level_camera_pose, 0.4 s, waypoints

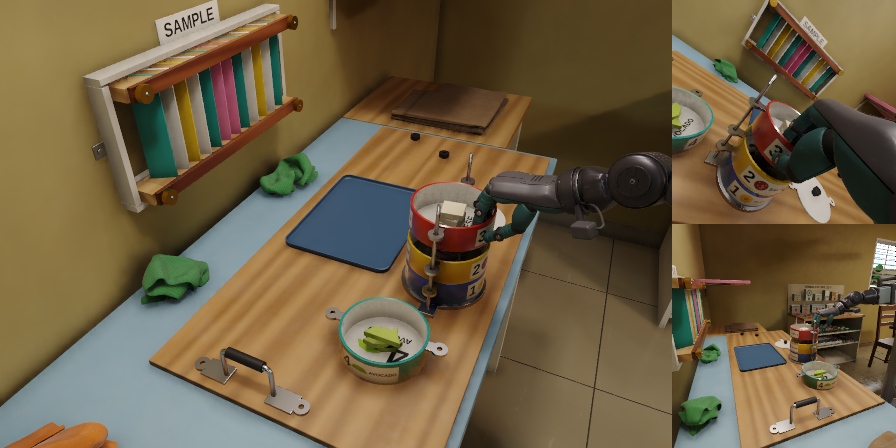R 220 480 647, -30 93 21, -72 -37 58, 3, tips 15 39 122, 20 61 122, 4 54 123, -12 55 119, -27 67 108. Base. Camera 640, -1 58 81, 100 2 0
R555620412470593521428463558003t500500500i500500500m500500500r500500500l500500500 B500500500

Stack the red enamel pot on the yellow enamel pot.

R555625412469593521428463558000t501515494i500493498m500498499r500498500l500499500
